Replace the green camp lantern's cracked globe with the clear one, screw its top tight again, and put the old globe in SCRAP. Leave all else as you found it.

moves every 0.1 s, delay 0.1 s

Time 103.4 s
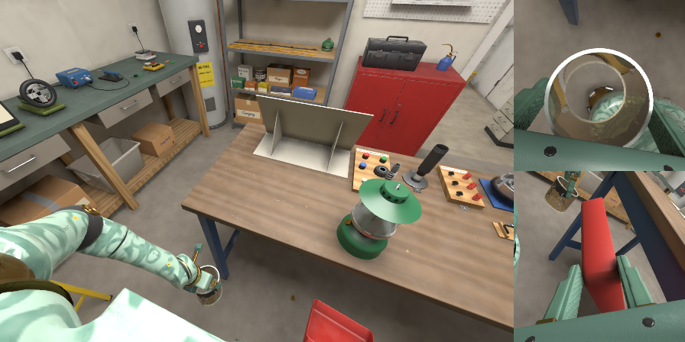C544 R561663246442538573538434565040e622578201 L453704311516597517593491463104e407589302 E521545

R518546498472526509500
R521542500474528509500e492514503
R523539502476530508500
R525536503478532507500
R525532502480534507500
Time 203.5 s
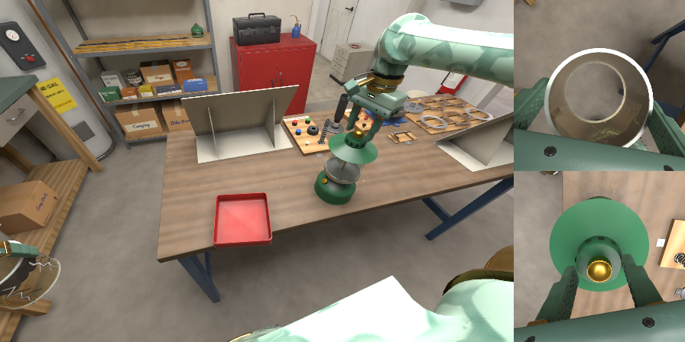C547 R568579362500600501445499584050e612524304 L373604282479593531582500557104e365545196 E480547

R491459495502485500500
R484461491504471499500
R480475489506461498500
R478490487507456498497
R477508487507454497500
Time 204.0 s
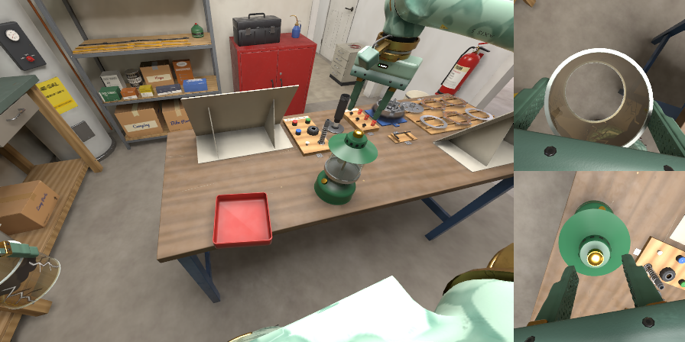C547 R561562358500600508413496549050e612521303 L373604282479593531582500557104e365545196 E480547

R477522487507454495500
R477529487508455494500
R477529486508455493497
R478528486508455492500e499510503
R478528487508455490500e497507505
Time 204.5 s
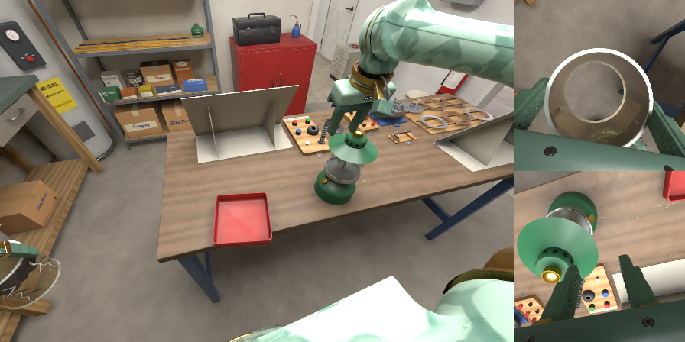C547 R547576350498597524410509457044e612527305 L373604282479593531582500557104e365545196 E480547

R478529486508455489500
R477529486508456488496
R477529487509456486500
R478528487509457485500
R478528486509458484500
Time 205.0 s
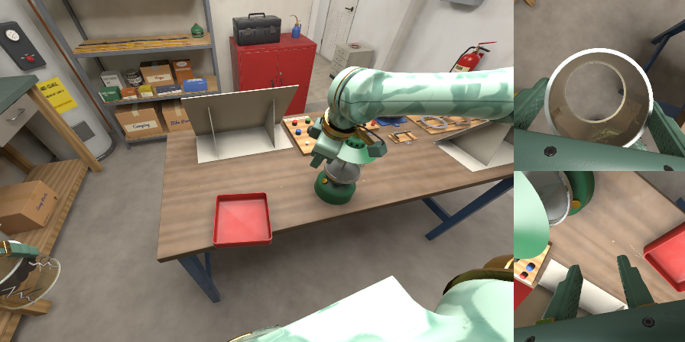C547 R535591344497593536468534411040e607533311 L373603282479593531582500557104e365545196 E480547

R477529486509458482497e477510519
R477529486509459481500e472511520
R477528486509459480500e471514519
R478527486509460479500e466513519
R478528486509461477496e461515519
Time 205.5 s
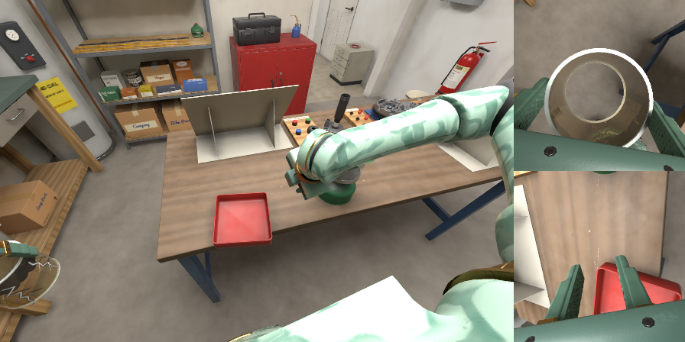C547 R523607337496587549552544427037e591539321 L373604282479593531582500557104e365546196 E480547

R478528486509461476500e458516517
R477528486509462475500
R479526487508465476500
R481523488507469478500
R486517491506477483500
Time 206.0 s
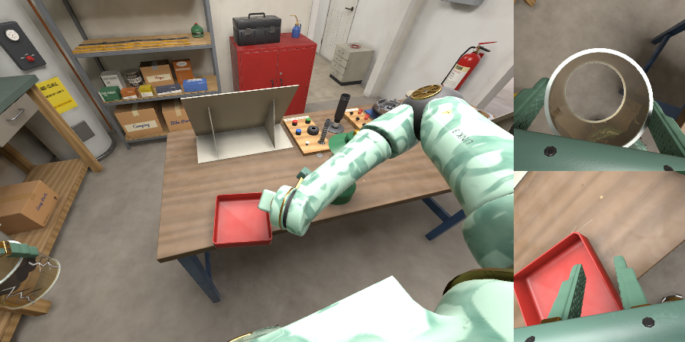C547 R511622330496579561598514488033e568547329 L373603282479593531582500557104e365545196 E480547

R492511494504486489500
R497505497502494495500
hold
hold
hold
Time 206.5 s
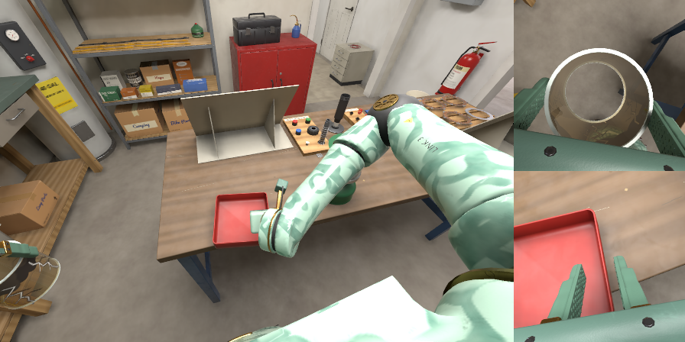C547 R507626328496577564600500507033e561550329 L373603282479593531582500557104e365545196 E480547

hold
R501506500e505509498
R502514500500500500497e509518496
R503521501e506520495
R503524501e503518496
R502521500e502516496
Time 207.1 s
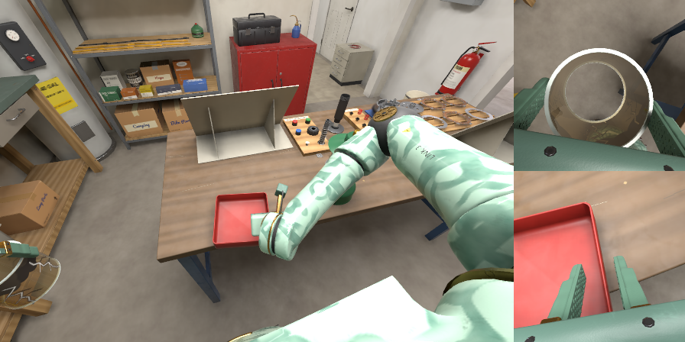C547 R508633328496577564600500507033e563558327 L373604282479593531582500557104e365546196 E480547

R501515499500499500492e503513496
R501507499e503507497
hold
R500500500
R500500500500500500478
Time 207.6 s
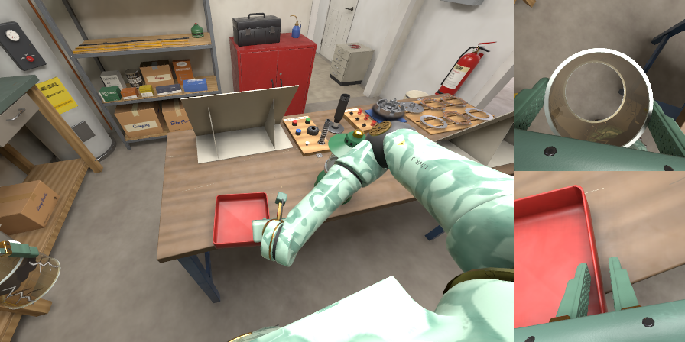C547 R508639328495577564600500508022e564561326 L373604282479593531582500557104e365545196 E480547

hold
hold
hold
R500500500
R496500503500499500500
R491499508500498500500
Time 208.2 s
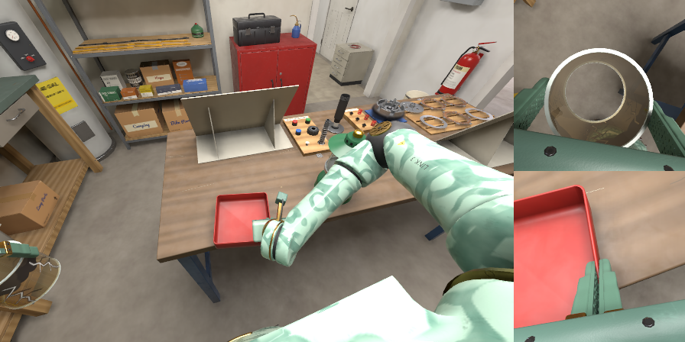C547 R508639329495577564600500508003e564561326 L373604282479593531582500557104e365546196 E480547

R485500515500496500500
R479500521500494500500
R476500523500493500500
R475500524500492500500
R475500524500492500500
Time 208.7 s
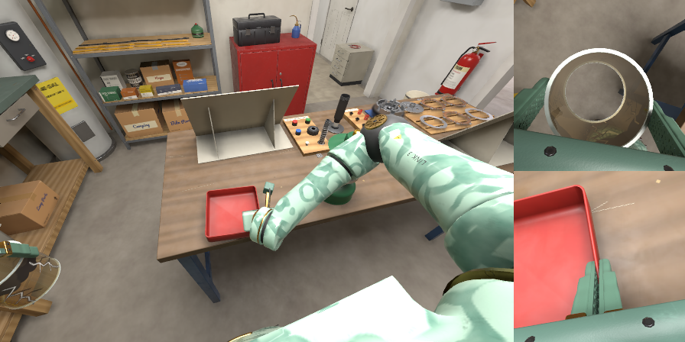C547 R496639340488577563598500519003e559557328 L373604282479593531582500557104e365546196 E480547

R475500524500493500500
R475500524500493500500
R475500524500492500500
R475500524500492501500
R475500524500493501500e483495500
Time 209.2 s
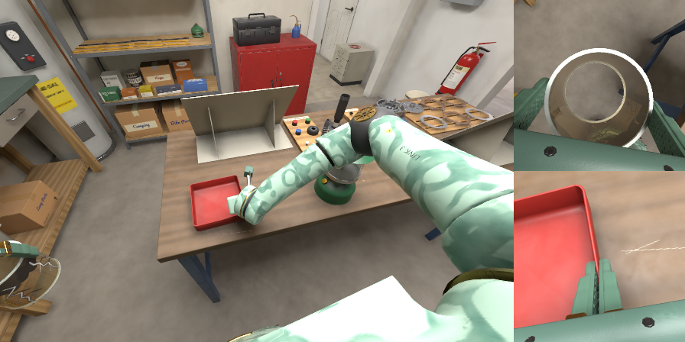C547 R484639352480577561595500531003e552554329 L373604282479593531582500557104e365546196 E480547

R475500524500493500500
R475500523500493500500
R476500522500493500500
R477500522501493501500
R483500517501494501500
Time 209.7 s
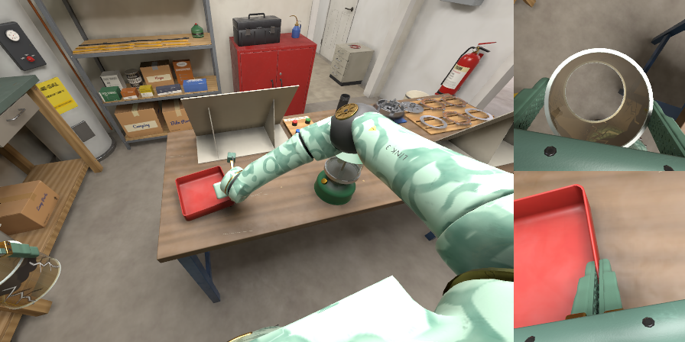C547 R470639365473577557590500543003e542553328 L373604282479593531582500557104e365546196 E480547

R489500511501496500500
R495500506
hold
hold
R501500500501500500528
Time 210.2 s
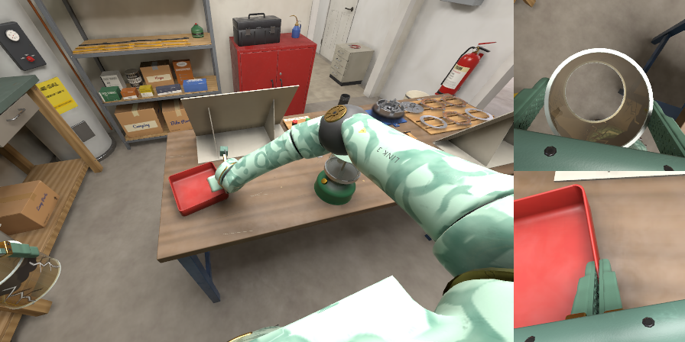C547 R466639369470577556588500548003e539553327 L373604282479593531582500557104e365546196 E480547

hold
hold
hold
R500498499 L501499500
R500493499 L505499504500501500500
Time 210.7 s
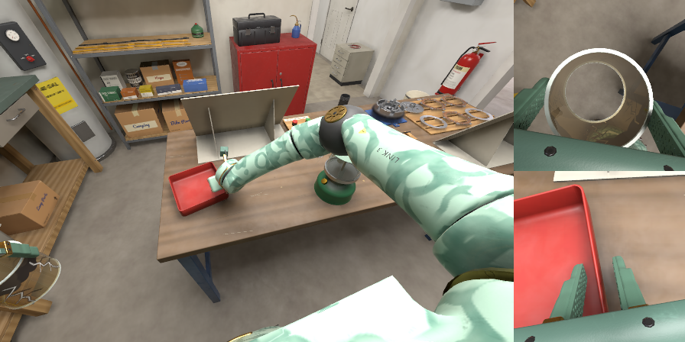C547 R466639369470577557588500548031e540553327 L373604282479593531582500557104e365546196 E480547

R501485499 L511499511500503500500
R502472498 L520499522500505500500
R507462497499501500508 L528500530499507500500
R519460495498501500500 L535500537499508499500
R533465492497502499511e532466505 L538499540500509499500
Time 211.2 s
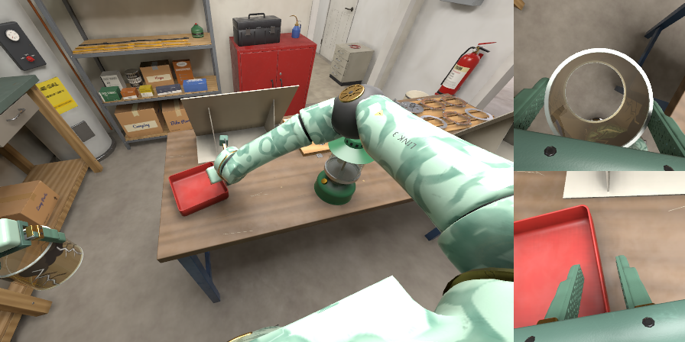C547 R472622366470577556588500547048e547542330 L387604298483593532588500547104e366559211 E480547

R542469490496503498500e538467502 L540499541500510500500
R547472490496503498510 L539499541500509500500
R548474489496502498500e549483495 L539499541500509500500
R548474489496502498509e552485491 L539500541501510499500
R546475490496503498500e547483488 L539500540501510499500
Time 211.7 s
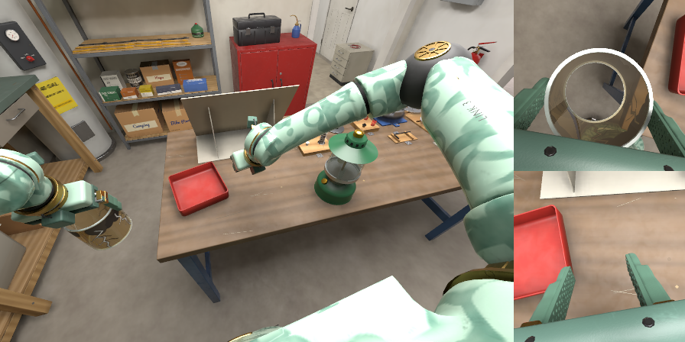C547 R494608361474581552590501543068e571529328 L406604318489594533595500532104e376569239 E480547

R541478491497503498500 L538499540501509500500
R529485493497502498500 L537499540501509500500
R518491496 L538500541501510500500
R508496499 L537500540501510500500
R503498499500500500503 L537499540502509499500
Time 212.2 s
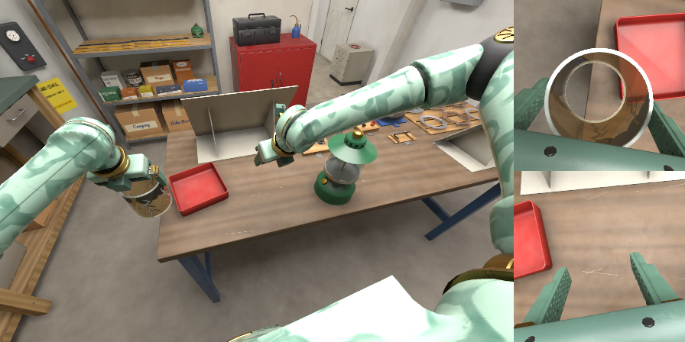C547 R507601359478584550591500541068e585524323 L426604340495594535599501514104e392572261 E480547

L538499541502509499500
L537500539502509500500
R500500500 L533500535502508500500
L527502529502507500500
L517506518501505500500
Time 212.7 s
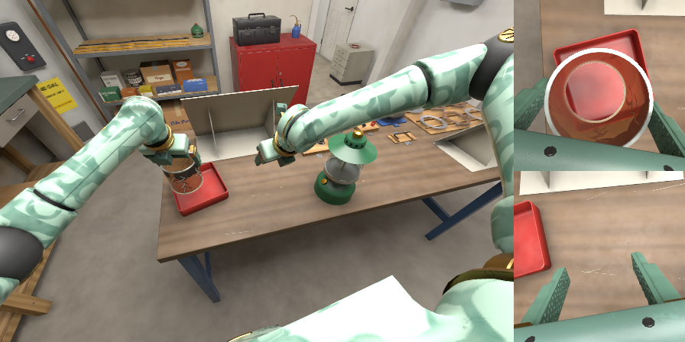C547 R508601359477584550591500541071e585524323 L445605360500593537600500498104e412568277 E480547

L507509508
L501507502
L499503500
hold
hold
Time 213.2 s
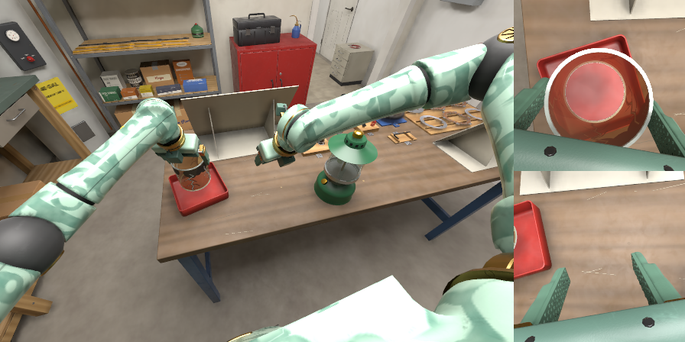C547 R508601359477584550591500541071e585524323 L447608363501593537600500496104e415568278 E480547

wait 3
L499498498
hold
L500499499
hold
hold
L501505500
